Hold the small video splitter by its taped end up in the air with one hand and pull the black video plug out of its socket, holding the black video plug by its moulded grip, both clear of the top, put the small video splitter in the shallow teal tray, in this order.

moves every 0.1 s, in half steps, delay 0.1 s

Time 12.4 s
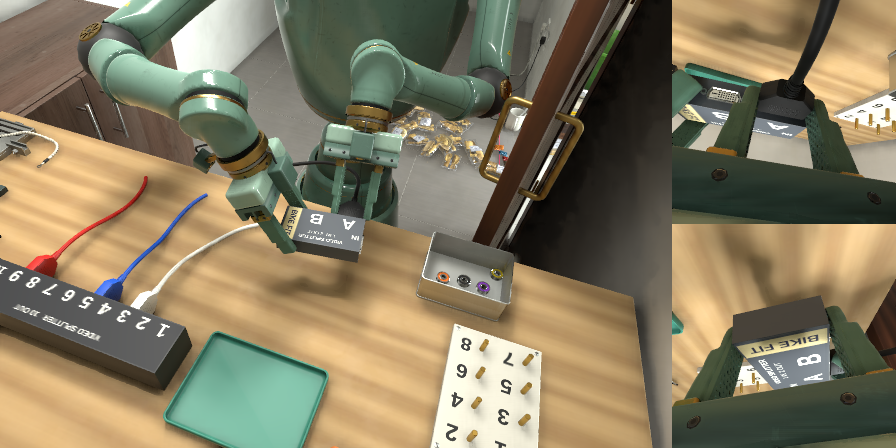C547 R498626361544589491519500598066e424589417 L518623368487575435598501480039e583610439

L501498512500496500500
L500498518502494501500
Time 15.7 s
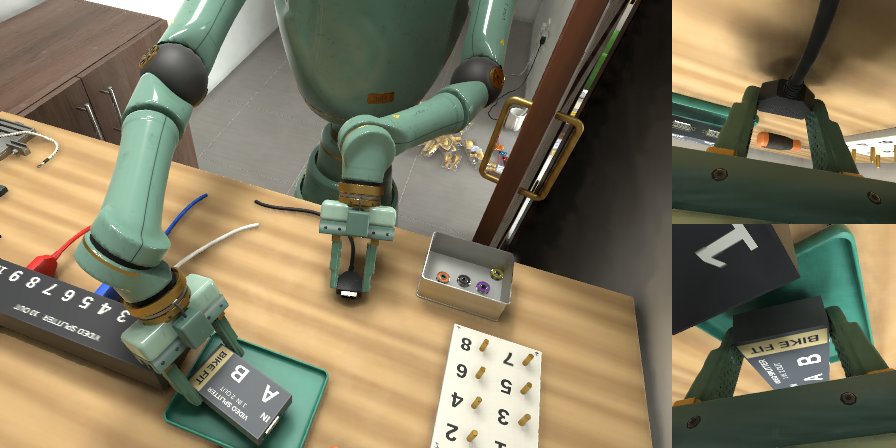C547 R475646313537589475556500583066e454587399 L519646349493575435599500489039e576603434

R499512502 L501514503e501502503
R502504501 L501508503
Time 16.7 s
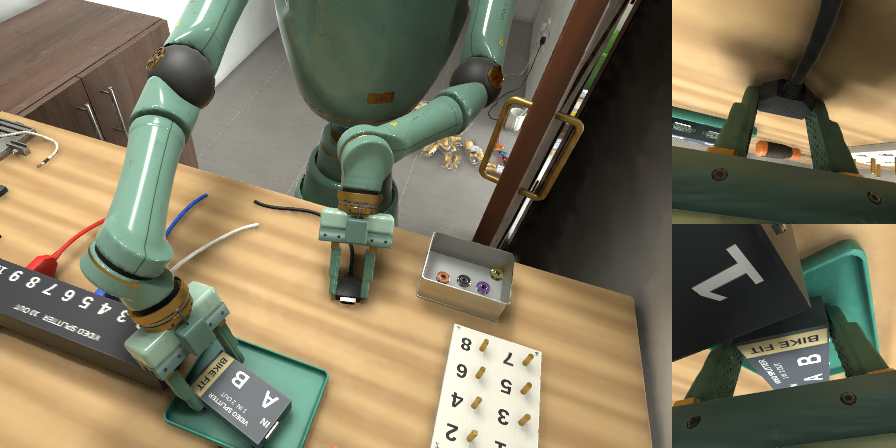C547 R475648313537589475557500582066e455587398 L519648349493576435599500489039e576603435

hold
hold
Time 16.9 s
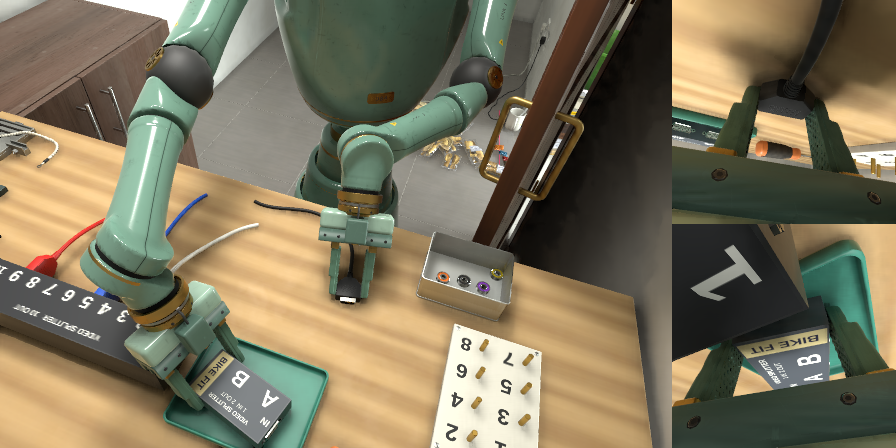C547 R475648313537589475557500582066e455587399 L519648349493576435599500489039e576603435

L499500502
R500500500500500500513 L499500502498500499515
hold
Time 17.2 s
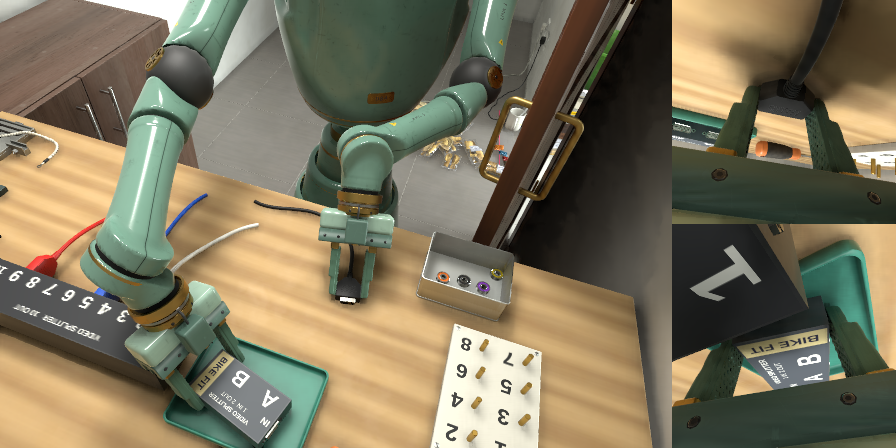C547 R475648313537589475557500582080e456587398 L519648349493575435599500489054e576603435

L502500501
R499500502
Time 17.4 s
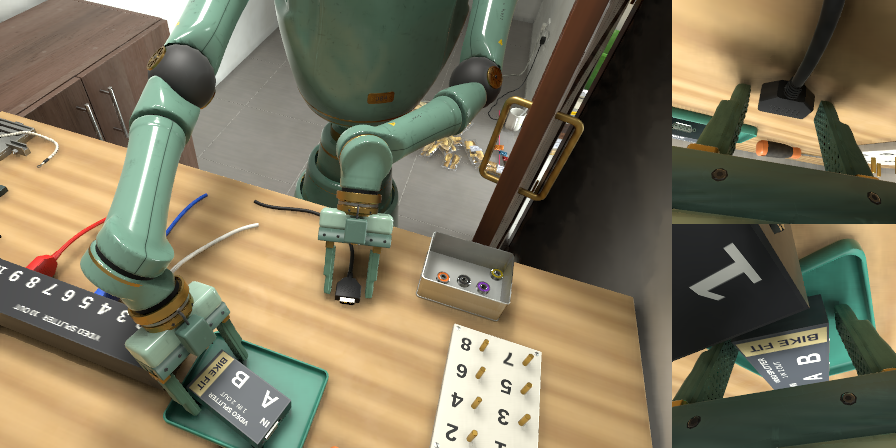C547 R475648313537589475556500583079e456586398 L519648349493575434599500489054e576603435

R499496502 L499496502
R499482502 L499484502
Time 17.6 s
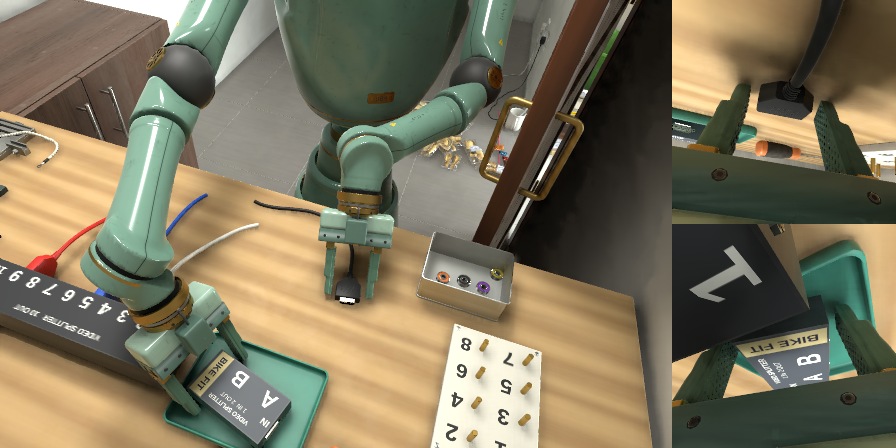C547 R475648313537589475557500582079e455587398 L519648349493575434599500489054e576603435

R498464504 L501468503
R492442507 L501448507
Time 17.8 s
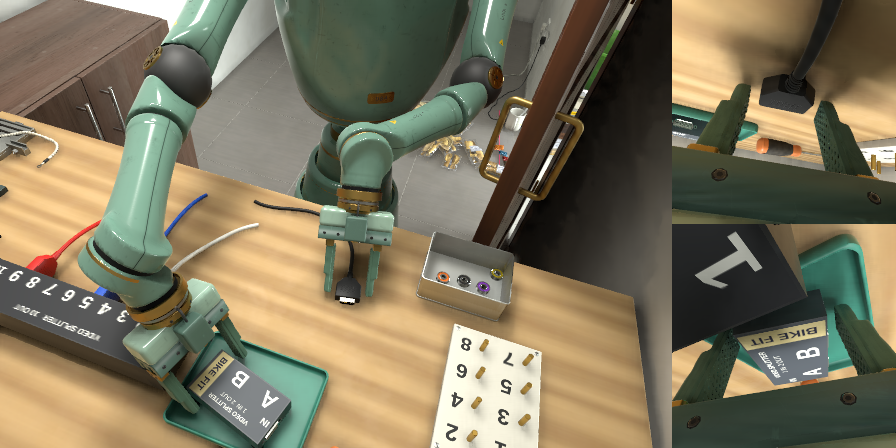C547 R474644313537589475557500582079e453587399 L519645350493575434599500489054e577603434

R486426511501500498531 L501434512500500500540
R480422517 L501428516500500500540
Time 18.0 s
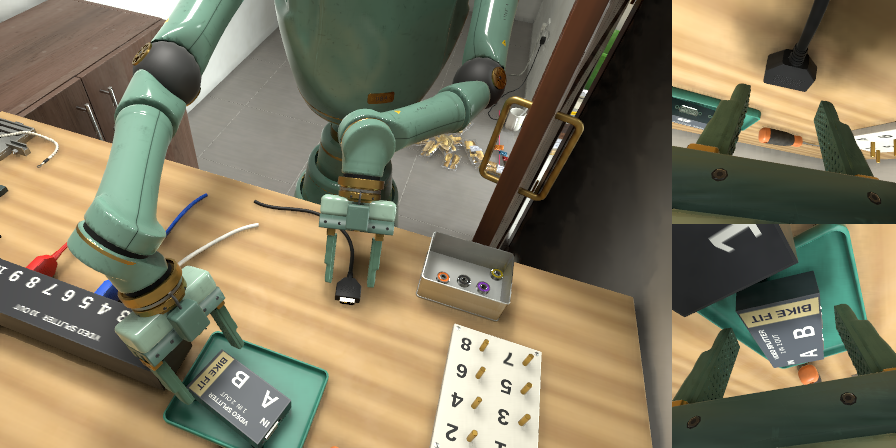C547 R473636314537589475557500582081e448586400 L519638351493575434599500489068e578603434

R478424518 L503432517500500500540e510492494
R479440516 L503446517500500500516e508492493
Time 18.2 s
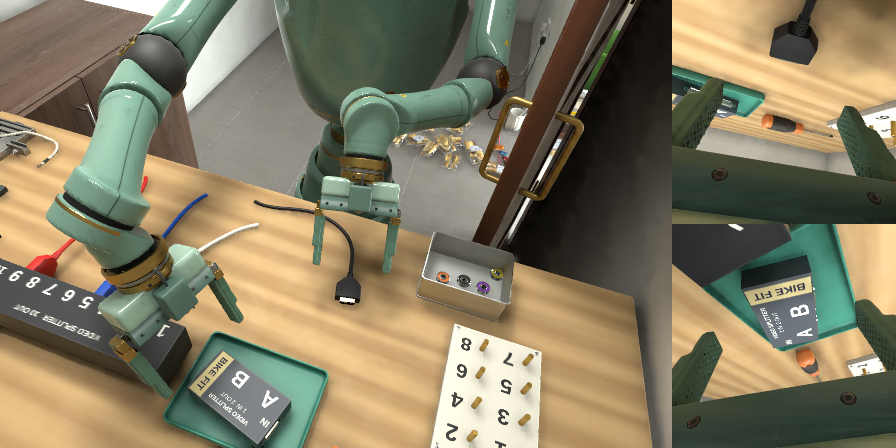C547 R470628316537589475557500582110e443584402 L519630353492575434599500489108e579602434

R485458513 L503462512
R492478507 L501478507
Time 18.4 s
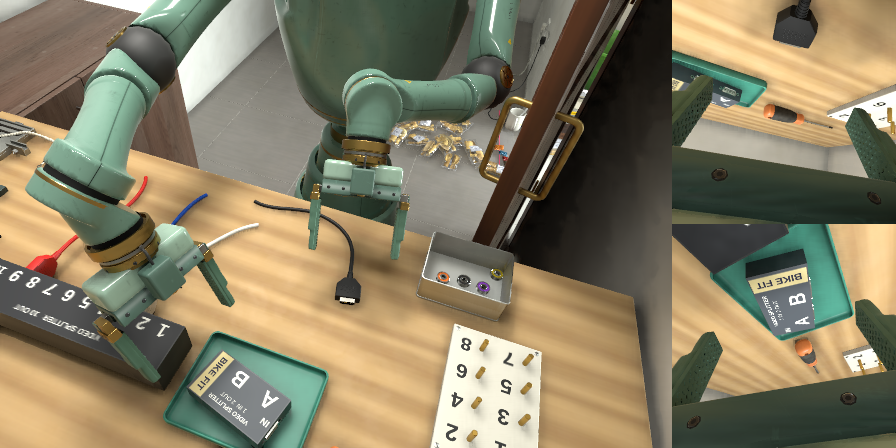C547 R468623317537589475557500582110e440583403 L519626354492575434599500489110e580602433

R497492501
hold
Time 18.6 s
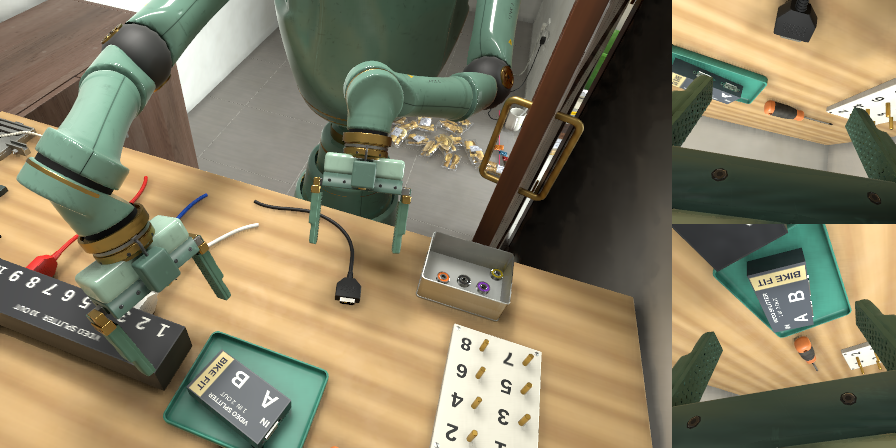C547 R468622317538589475557499582110e440582403 L519625355493575434599500489110e580602433

hold
hold
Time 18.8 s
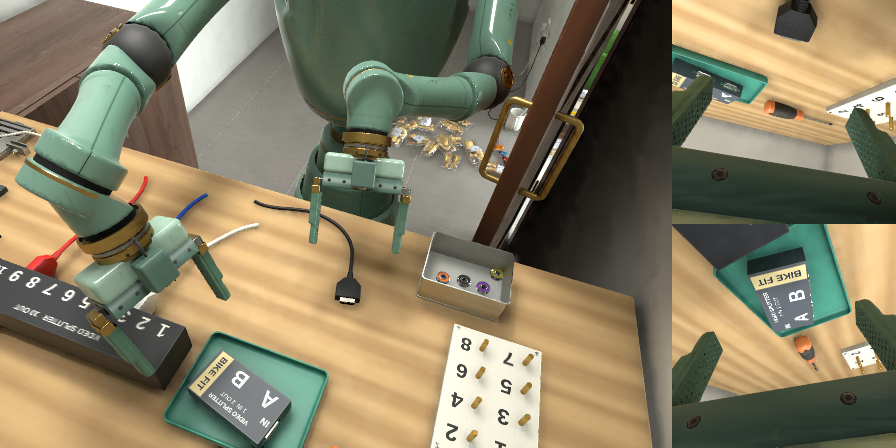C547 R468622317538589475557499582110e440582403 L519625354493575434599500489110e579602433

hold
hold
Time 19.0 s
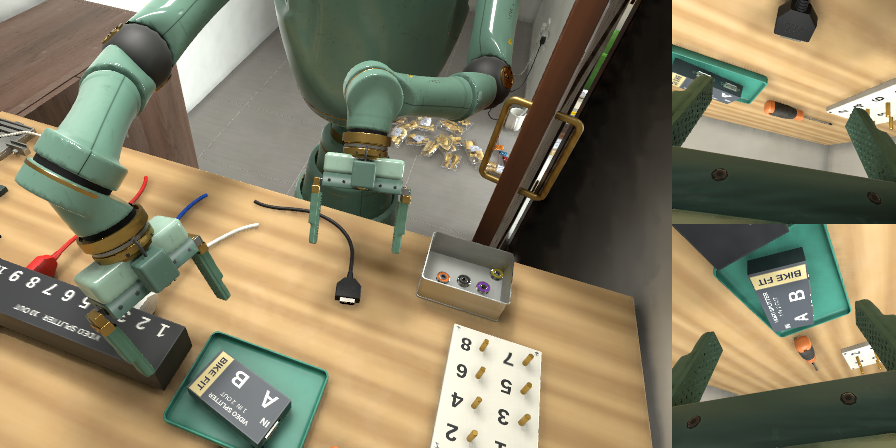C547 R468622317538589475557499582110e440582403 L519625354493575434599500489110e579602433

hold
hold
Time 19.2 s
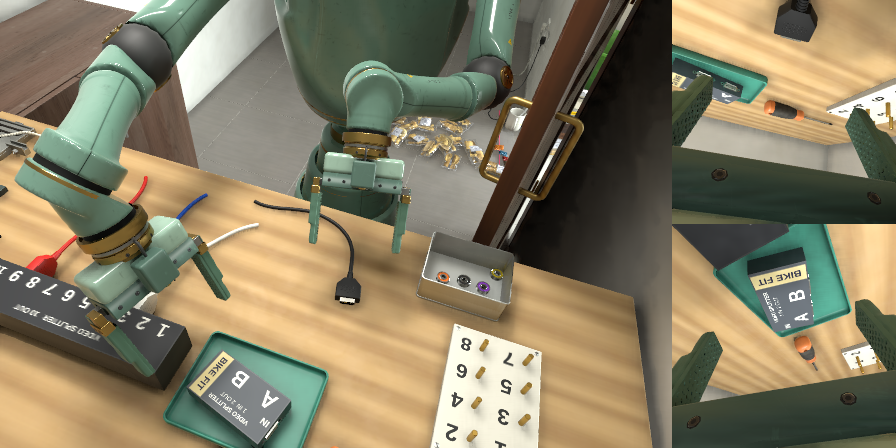C547 R468622317538589475557499582110e440582403 L519625354493575434599500489110e579602433

hold
hold
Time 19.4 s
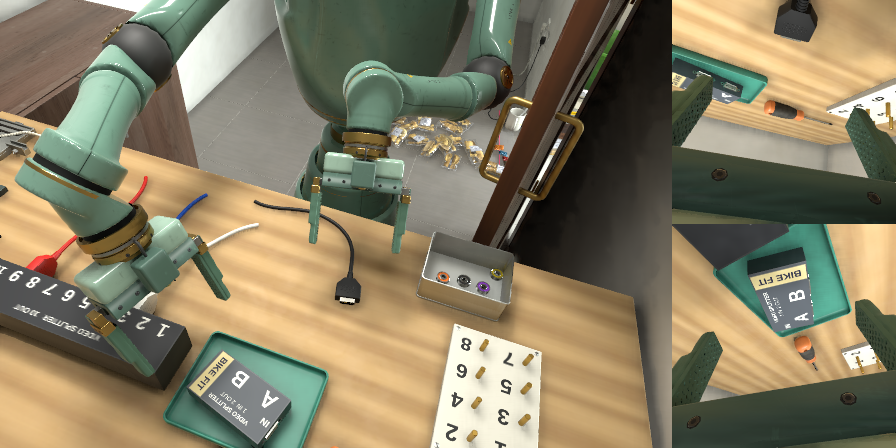C547 R468622317538589475557499582110e440582403 L519625354493575434599500489110e579602433

done
